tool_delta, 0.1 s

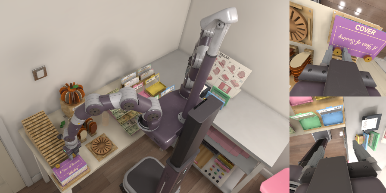R 491 1062 1339, 0 100 0, 71 0 70, 94. L -264 1321 734, 1 100 0, -64 1 -77, 33. Base. Camera 1434, 9 71 70, 99 -13 0

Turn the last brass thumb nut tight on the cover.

R500500500 L500500500499500448500 B500500500
